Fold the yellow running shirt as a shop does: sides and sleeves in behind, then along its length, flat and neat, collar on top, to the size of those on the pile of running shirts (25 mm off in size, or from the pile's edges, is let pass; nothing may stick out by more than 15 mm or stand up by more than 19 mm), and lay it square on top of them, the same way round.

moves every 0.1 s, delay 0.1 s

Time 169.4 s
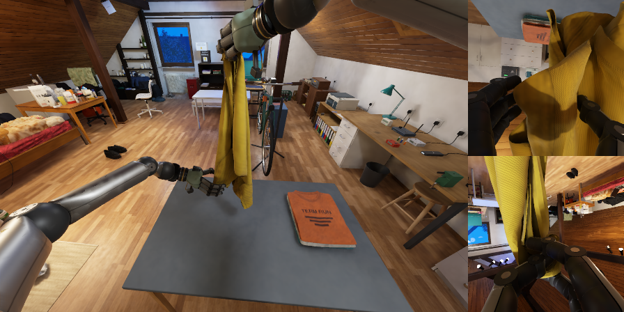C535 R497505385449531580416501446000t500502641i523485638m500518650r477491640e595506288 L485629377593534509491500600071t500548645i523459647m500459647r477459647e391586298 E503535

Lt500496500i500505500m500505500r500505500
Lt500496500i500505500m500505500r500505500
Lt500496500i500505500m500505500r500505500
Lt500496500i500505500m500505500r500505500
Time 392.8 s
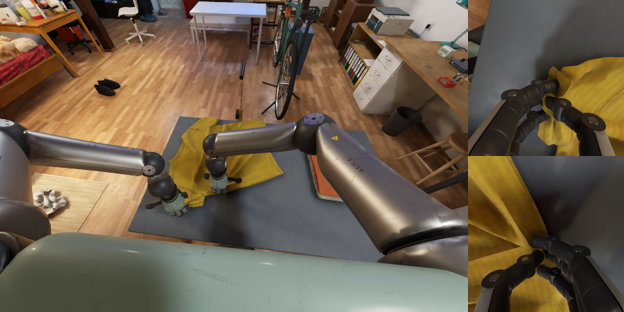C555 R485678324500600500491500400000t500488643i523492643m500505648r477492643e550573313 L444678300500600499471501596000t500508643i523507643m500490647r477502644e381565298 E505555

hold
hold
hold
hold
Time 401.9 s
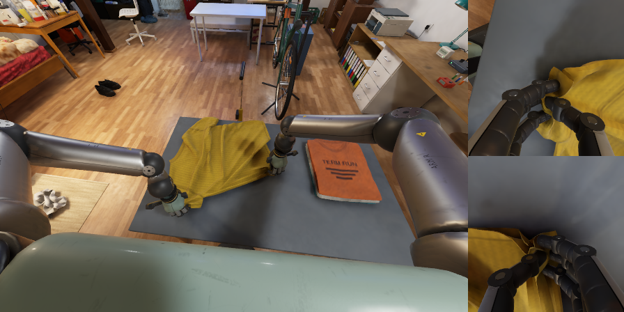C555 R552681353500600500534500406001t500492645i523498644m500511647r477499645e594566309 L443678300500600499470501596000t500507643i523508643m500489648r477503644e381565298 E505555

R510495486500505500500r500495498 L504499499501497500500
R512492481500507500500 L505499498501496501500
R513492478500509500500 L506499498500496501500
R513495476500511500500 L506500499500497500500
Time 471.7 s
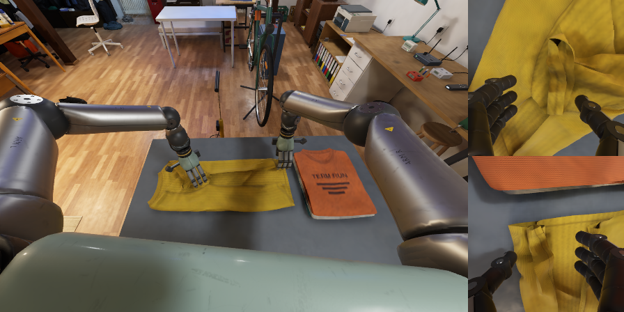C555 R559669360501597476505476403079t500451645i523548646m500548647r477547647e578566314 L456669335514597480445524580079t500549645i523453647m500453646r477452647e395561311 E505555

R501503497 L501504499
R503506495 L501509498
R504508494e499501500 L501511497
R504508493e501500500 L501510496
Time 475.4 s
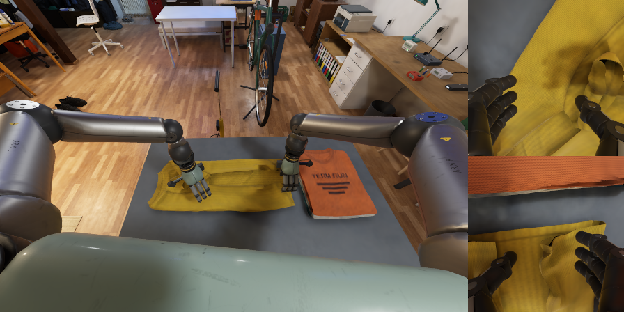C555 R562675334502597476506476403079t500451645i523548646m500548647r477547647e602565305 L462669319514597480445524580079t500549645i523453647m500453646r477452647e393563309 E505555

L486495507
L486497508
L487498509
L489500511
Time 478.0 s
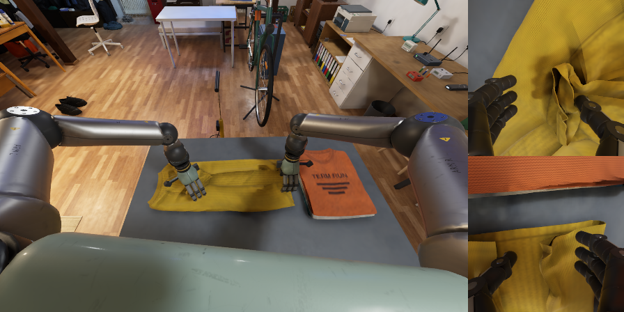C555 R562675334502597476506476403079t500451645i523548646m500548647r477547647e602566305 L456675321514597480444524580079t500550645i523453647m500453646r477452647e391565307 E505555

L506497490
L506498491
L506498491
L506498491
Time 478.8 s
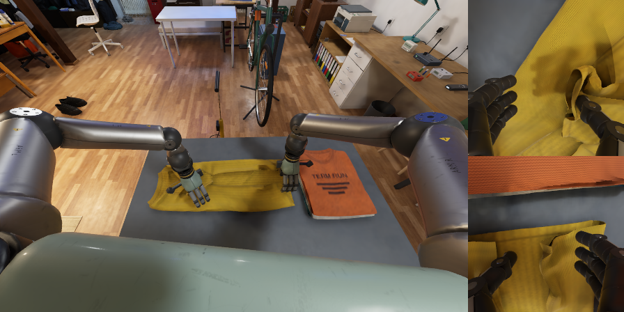C555 R562675334502597476506476403079t500451645i523548646m500548647r477547647e602566305 L461674314514597480444524580079t500550645i523453647m500453646r477452647e392566307 E505555

L506500491
L506500491
L506500491
L504499493
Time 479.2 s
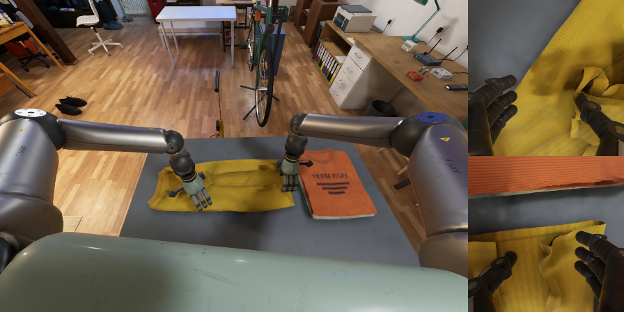C555 R562675334502597476506476403079t500451645i523548646m500548647r477547647e602566305 L464674310514597480444524580079t500550645i523453647m500453646r477452647e392567308 E505555

L501499497
hold
hold
L499491501e500491502
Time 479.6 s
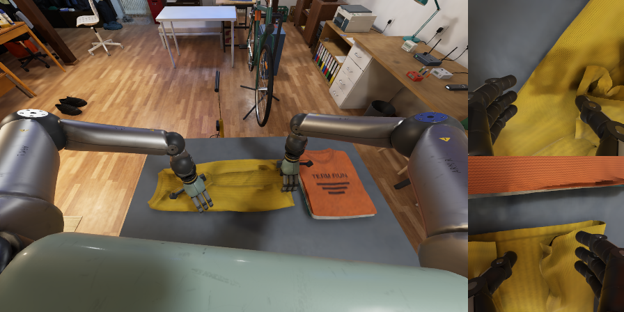C555 R562675334502597476506476403079t500451645i523548646m500548647r477547647e602566305 L465674309514597480444524580079t500550645i523453647m500453646r477452647e393567308 E505555

L497482504e498487501
L495480506501501501500
L494482508503502502500
L492484510504503503500
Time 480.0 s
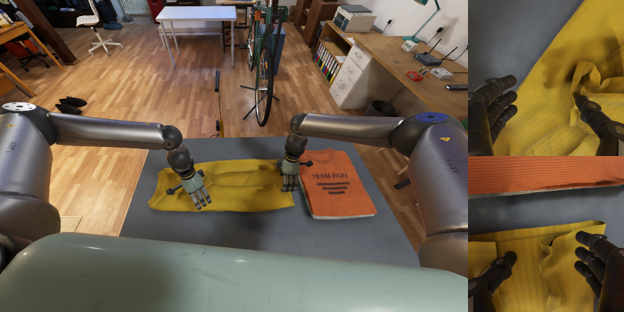C555 R562675334502597476506476403079t500451645i523548646m500548647r477547647e602566305 L463667312513598482445522581079t500550645i523453647m500453646r477452647e391562308 E505555

L492484512505503503500
L492485512506503503500
L492485512506504504500
L492485511505504504500
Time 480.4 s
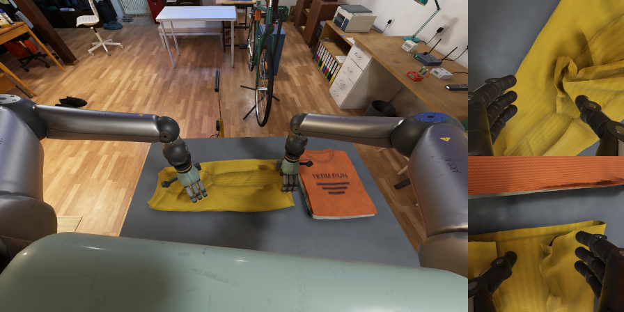C555 R562675334502597476506476403079t500451645i523548646m500548647r477547647e602566305 L459661317508599489448514584079t500550645i523453647m500453646r477452647e390558307 E505555

L493486511505504503500
L496491506
L498497501
hold
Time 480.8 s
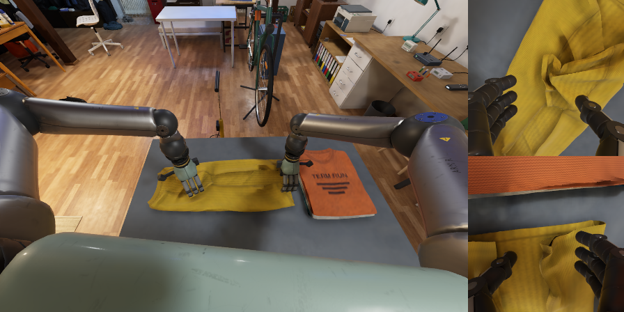C555 R562675334502597476506476403079t500451645i523548646m500548647r477547647e602566305 L457657321504600494452508587079t500550645i523453647m500453646r477452647e390554307 E505555

hold
L499500500501504501500t500497500i500502500m500502500r500502500
L498501502501508501500t500493500i500505500m500506500r500505500
L496501504501512500500t500490500i500509500m500509500r500509500
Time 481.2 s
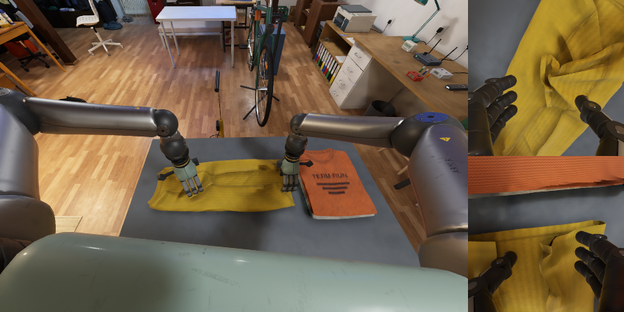C555 R562675334502597476506476403079t500451645i523548646m500548647r477547647e602566305 L456657321503600494455507589078t500549645i523453647m500453646r477453647e390554307 E505555

L495502504501515500500t500489500i500511500m500511500r500511500
L494502505501516500500t500491500i500512500m500512500r500512500e502496502
L494502505501517500500t500491500i500511500m500511500r500511500
L494502505501517500500t500496500i500505500m500505500r500505500
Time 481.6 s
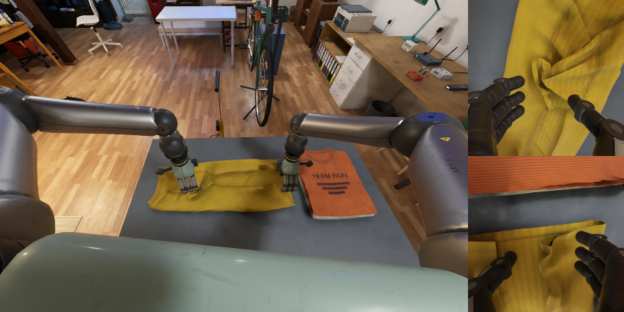C555 R562675334502597476506476403079t500451645i523548646m500548647r477547647e602565305 L454658324502600495476506597055t500538645i523465647m500465647r477465647e390553307 E505555

L494502505501517500500t500495500i500505500m500504500r500505500
L494502505501517500500t500498500i500501500m500501500r500501500
L494502504502517500500t500495500i500503500m500503500r500503500
L494502505502516500500t500499500i500501500m500501500r500501500
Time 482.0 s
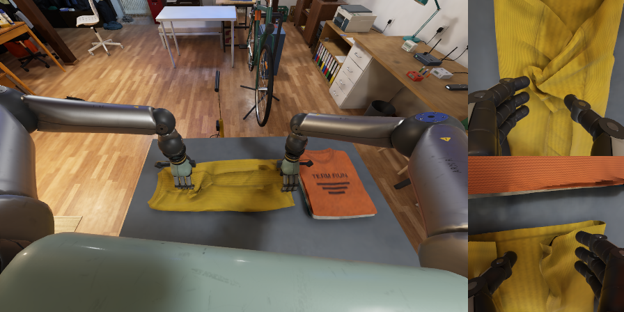C555 R562675334502597476506476403079t500451645i523548646m500548647r477547647e602565305 L451659327501600496506504600045t500533645i523470647m500470647r477470647e389553307 E505555

L494502505501516500500t500498500
L494502505501517500500t500492498i500504499m500504499r500504499
L494502504501517500500t500498500i500501500m500501500r500501500
L494502505501516500500m500499500
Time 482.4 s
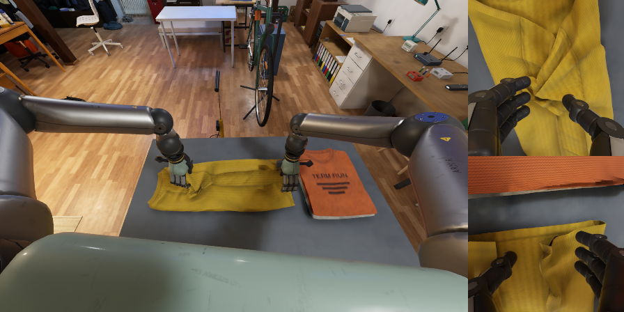C555 R562675334502597476506476403079t500451645i523548646m500548647r477547647e602565305 L448661329500600497531503595038t500529644i523473646m500473646r477472646e389553306 E505555

L494502505501516500500i500498500m500498500
L494501505501517500500i500499500m500499500r500499500e499496501
L494502505501517500500t500501500e501496501
L494502505501516500500e499498500
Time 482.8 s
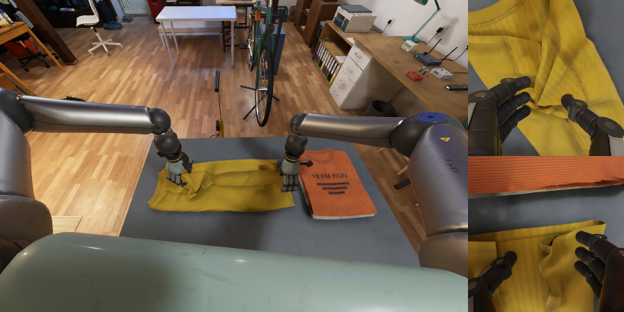C555 R562676334502597476506476403079t500451645i523548646m500548647r477547647e602566305 L445662332500600498551501586041t500530645i523471646m500471646r477471647e388552306 E505555

L494502504501516500500e498500499
L495501503501513500500e500499500
L497501502501510500500
hold
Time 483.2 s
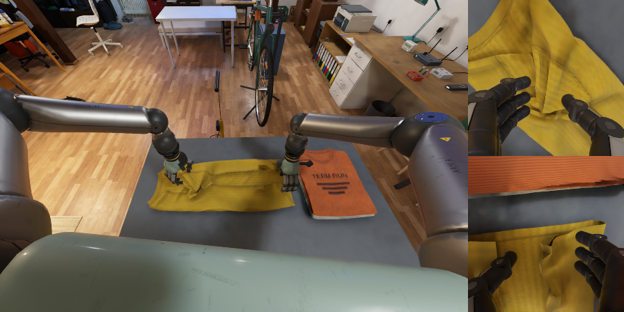C555 R562675334502597476506476403079t500451645i523548646m500548647r477547647e602566305 L443663334500600499569500573041t500531645i523471646m500471646r477471646e388551305 E505555

hold
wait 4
L501498499
hold
hold
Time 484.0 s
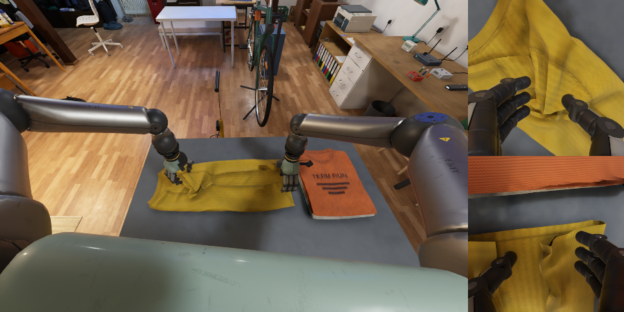C555 R562675334502597476506476403079t500451645i523548646m500548647r477547647e602566305 L443663334500600500570500571042t500531645i523471646m500471646r477471646e388551305 E505555

hold
L499508500
L498517502
L498521502
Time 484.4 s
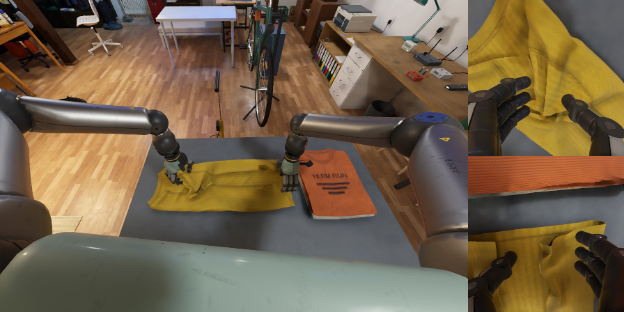C555 R562675334502597476506476403079t500451645i523548646m500548647r477547647e602566305 L442667335500600500570500571042t500531645i523471646m500471646r477471646e388553306 E505555

L498521502
L499521500
L500519499
L500511499
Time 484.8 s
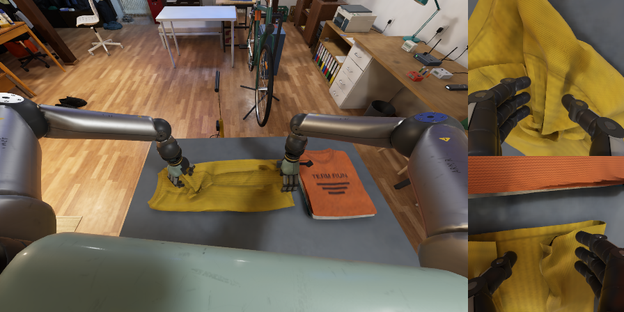C555 R562675334502597476506476403079t500451645i523548646m500548647r477547647e602566305 L442675335500600499570500571042t500531645i523471646m500471646r477471646e390557307 E505555

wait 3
Lt500496500i500503500m500503500r500503500
Lt500495500i500505500m500504500r500505500
Lm500504500
Lt500495500i500505500m500504500r500505500
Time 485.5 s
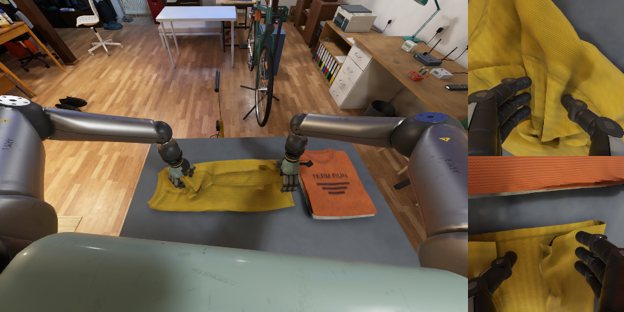C555 R562675334502597476506476403079t500451645i523548646m500548647r477547647e602566305 L442677335500600500570500571038t500529645i523473646m500473646r477473646e390559307 E505555

Lt500495500i500505500m500504500r500505500
Lt500495500m500504500
Lt500495500i500505500m500504500r500505500
Lt500495500i500504500m500504500r500505500
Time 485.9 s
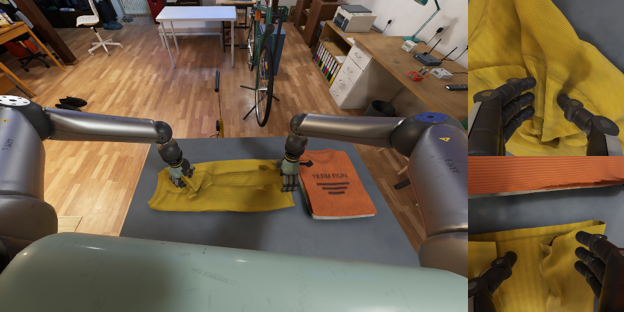C555 R562675334502597476506476403079t500451645i523548646m500548647r477547647e602566305 L442677335500600500570500571028t500523645i523479646m500477646r477479646e390559307 E505555

Lt500495500i500504500m500504500
Lt500495500i500505500m500504500r500505500
Lt500495500m500504500r500505500
Lt500495500i500505500m500504500
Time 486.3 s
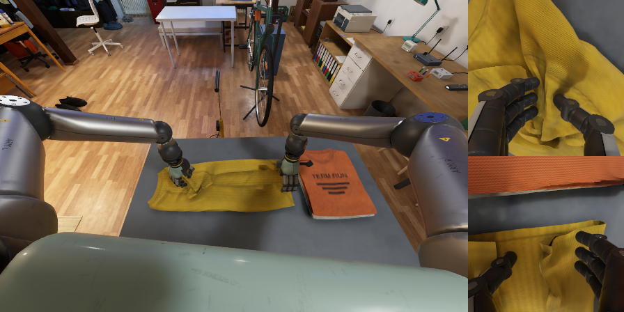C555 R562675334502597476506476403079t500451645i523548646m500548647r477547647e602566305 L442677335500600500570500571018t500518645i523483646m500482646r477483646e390559307 E505555

Lt500495500i500505500m500504500r500505500
Lt500495500i500505500m500504500r500505500
Lt500495500i500505500m500504500r500505500
Lt500495500i500505500m500504500r500505500
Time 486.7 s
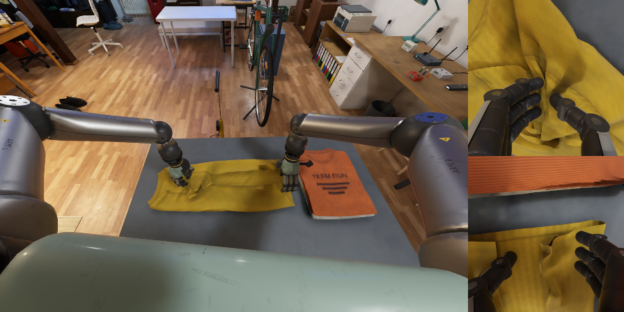C555 R562675334502597476506476403079t500451645i523548646m500548647r477547647e602566305 L442677335500600500570500571009t500513645i523489647m500486646r477489647e390559307 E505555

Lt500495500i500505500m500504500r500505500
Lt500495500i500505500m500504500r500505500
Lt500495500i500505500m500504500r500505500
Lt500495500i500505500m500505500r500505500
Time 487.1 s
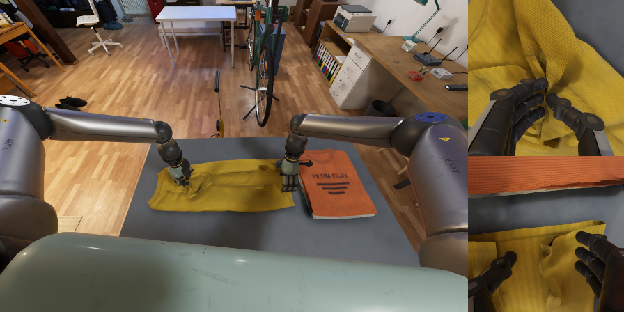C555 R562675334502597476506476403079t500451645i523548646m500548647r477547647e602566305 L442677335500600500570500571001t500508645i523494647m500490647r477494647e390559307 E505555

Lt500494500i500505500m500506500r500505500
Lt500494499m500507499
Lt500497499m500508499
Lt500493497i500502499m500506497r500503499
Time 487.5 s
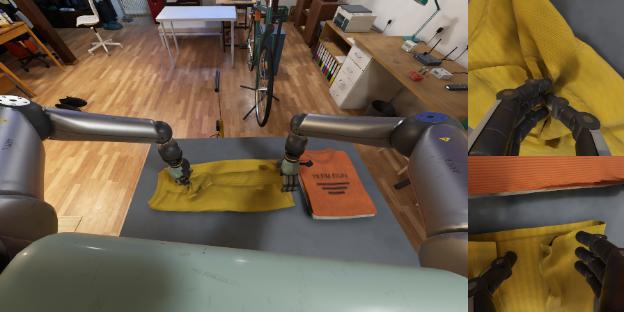C555 R562675334502597476506476403079t500451645i523548646m500548647r477547647e602566305 L442677335500600500570500571000t500507647i523500647m500491649r477500647e390559307 E505555

Lt500488495i500504498m500509496r500505498
Lt500484492i500506497m500511495r500507497
Lt500484492i500506497m500512495r500506497
hold
hold
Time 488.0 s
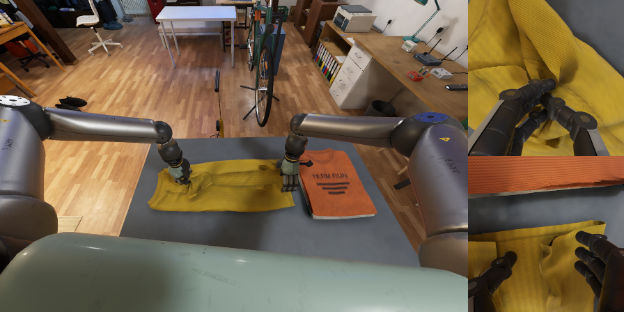C555 R562675334502597476506476403079t500451645i523548646m500548647r477547647e602566305 L442677335500600500570500571000t500501644i523504645m500490649r477505645e390559307 E505555

hold
hold
L499499502
L498498506
L497498508
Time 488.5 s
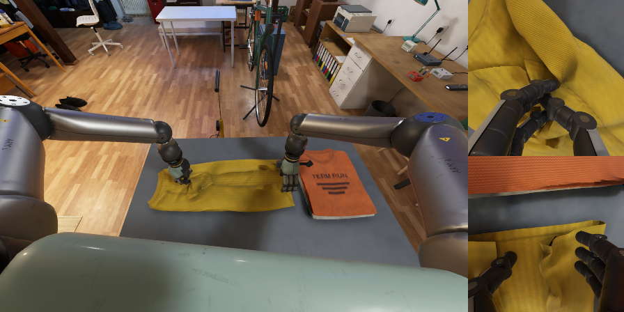C555 R562675334502597476506476403079t500451645i523548646m500548647r477547647e602566305 L441677336500600500570500571000t500500644i523506644m500488649r477506644e390559307 E505555

L497498508
L497498508
L497499508
L497499507
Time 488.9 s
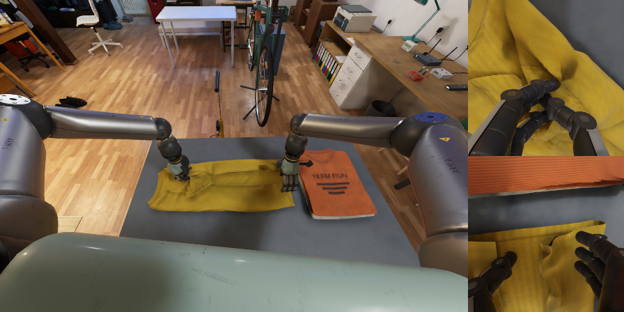C555 R562675334502597476506476403079t500451645i523548646m500548647r477547647e602566305 L440677340500600500570500571000t500500644i523506644m500488649r477506644e391558308 E505555

L497499506
L498499504
L500499501
hold
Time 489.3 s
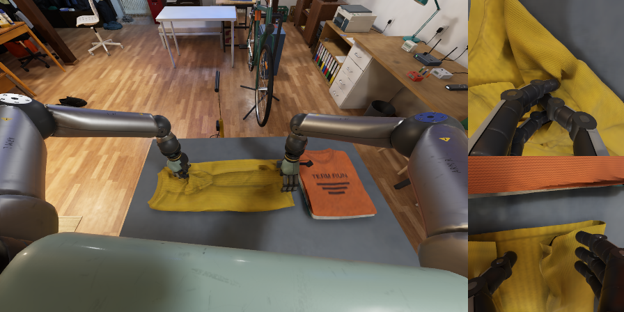C555 R562675334502597476506476403079t500451645i523548646m500548647r477547647e602566305 L439677343500600500570500571000t500500644i523506644m500488649r477506644e392558308 E505555

hold
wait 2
L498499502
L495499506
L494499508
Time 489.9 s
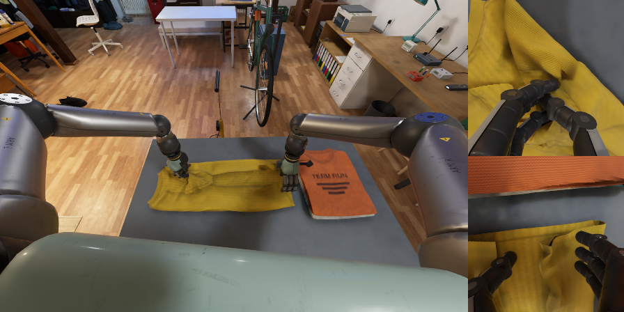C555 R562675334502597476506476403079t500451645i523548646m500548647r477547647e602566305 L438677344500600500570500571000t500500644i523506644m500488649r477506644e392558308 E505555

L495498507
L495498507
L495498507
L495499507
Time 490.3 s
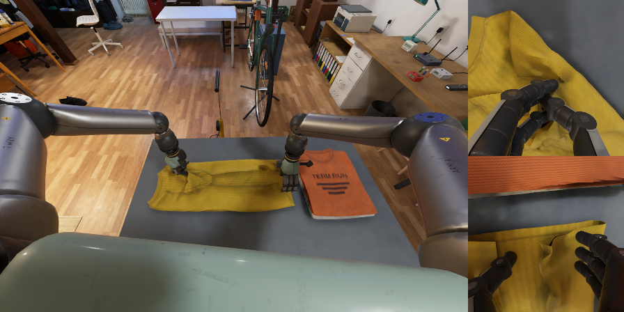C555 R562675334502597476506476403079t500451645i523548646m500548647r477547647e602566305 L436676347500600500570500571000t500500644i523506643m500488649r477506644e392558308 E505555

L495499507e505497504
L497499504
hold
hold
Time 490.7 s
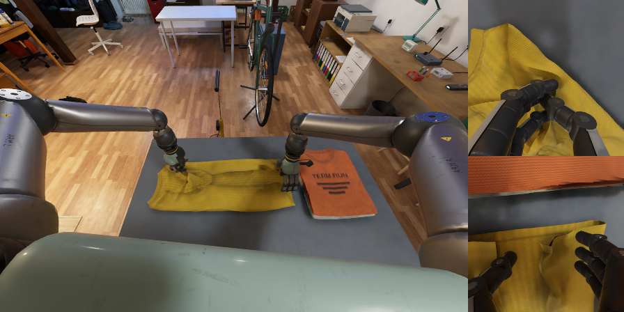C555 R562675333502597476505476403079t500451645i523548646m500548647r477547647e602565305 L434676350500600500570500571000t500500644i523506643m500488649r477507644e393556309 E505555

hold
hold
L501488497t500493495i500498500m500512495r500498500
L502478495t500506499i500486503m500502497r500486503
L504480492500495500500t500523501i500475503m500489498r500477503
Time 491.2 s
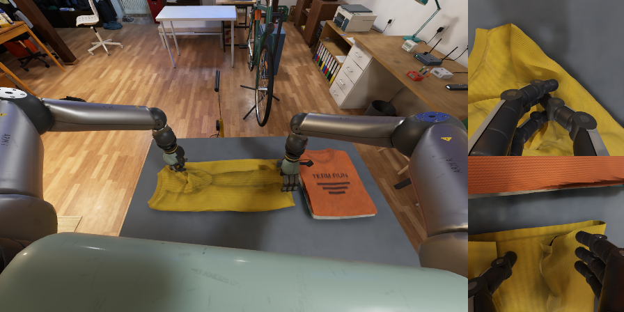C555 R562675333502597476506476403079t500451645i523548646m500548647r477547647e602565305 L434671349500600500570500571000t500501644i523504644m500488649r477504644e391554308 E505555

L506487490500489500500t500527501i500472502m500485498r500473502
L507490490500485500500t500525501i500480501m500484499
L507491490500484500500i500485501r500484501
L507491488500483500500t500508500m500495500
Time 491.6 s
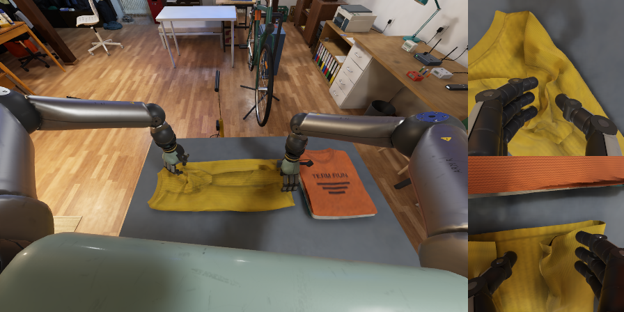C555 R562675334502597476506476403079t500451645i523548646m500548647r477547647e602565305 L437666345500600500554500584034t500526645i523477646m500474646r477478646e389553306 E505555

L508491487500483500500r500494500
L509490487500483500500
L509490487500483500500
L508491487500483500500r500499500
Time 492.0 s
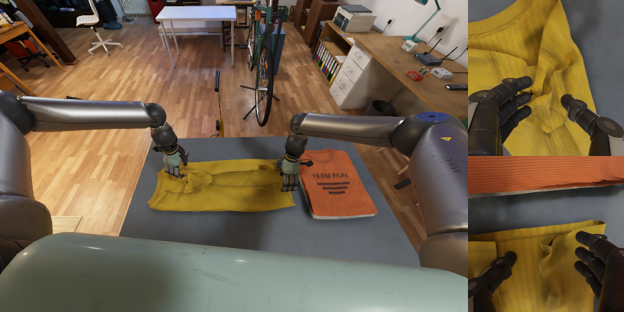C555 R562675334502597476506476403079t500451645i523548646m500548647r477547647e602565305 L440663341500600500534500594039t500529645i523473647m500472647r477473646e388553305 E505555

L508491488500484500500
L508491487500484500500
L508491488500484499500
L505494492500490500500
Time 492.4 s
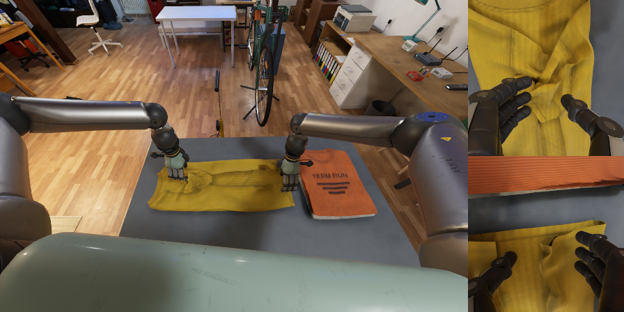C555 R562675334502597476506476403079t500451645i523548646m500548647r477547647e602565305 L444659336500600501509499600039t500530645i523473647m500472647r477472646e387553305 E505555

Le504498504
hold
hold
hold
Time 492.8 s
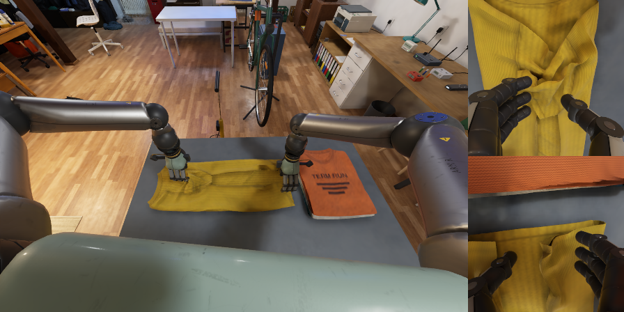C555 R562675334502597476506476403079t500451645i523548646m500548647r477547647e602566305 L444659335500600501503499600039t500530645i523473647m500472647r477472646e387553305 E505555

hold
L501500496502498500500
L503501492506495501500
L505502488509492502500
L506503486511490502500
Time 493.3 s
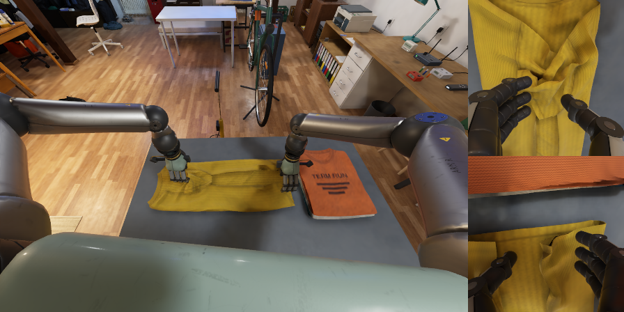C555 R562675334502597476506476403079t500451645i523548646m500548647r477547647e602566305 L445659333499600505500495600039t500530645i523473647m500472647r477472646e386553304 E505555

L506504485513489502500
L506504485513489503500
L507503484512489503500
L507504485513489503500e526507520
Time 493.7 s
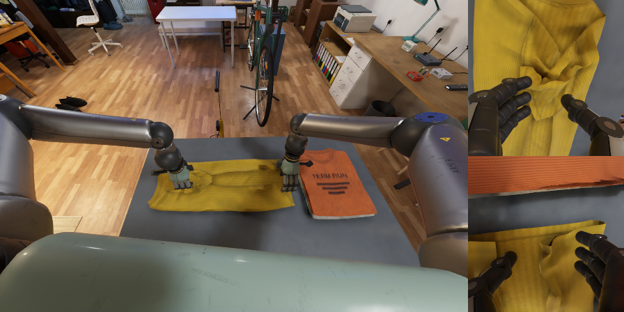C555 R562675334502597476506476403079t500451645i523548646m500548647r477547647e602566305 L447661328493597522484477596040t500530645i523472647m500472647r477472646e388556306 E505555

L507504485513489503500e536504526
L507504486513489503500e550503530
L506504487513489503500e564502531
L505506488512489502500e577498528
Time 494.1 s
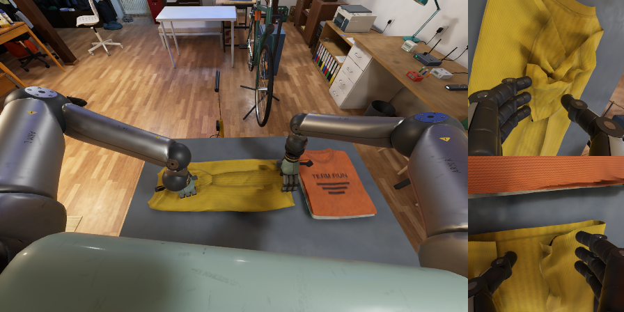C555 R562675334502597476506476403079t500451645i523548646m500548647r477547647e602566305 L450663322484591538471459586040t500530645i523472647m500472647r477472646e404559316 E505555

L505511490509491502500e574501520
L504516491506494502500e560508510
L502518493503497501500e540507504
L500516496e523502501
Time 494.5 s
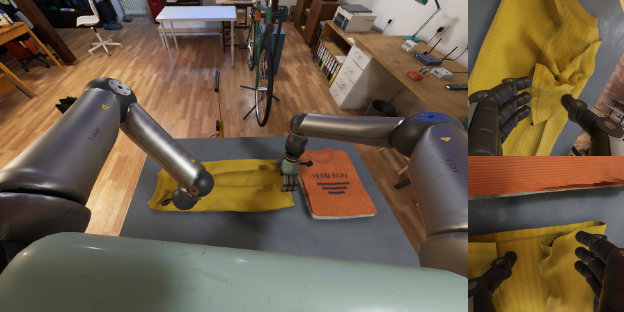C555 R561675334501597476506476403079t500451645i523548646m500548647r477547647e602565305 L452669318476584549462446575040t500530645i523472647m500472647r477472646e437560325 E505555

L499509498e508500500
Le499499500
hold
hold
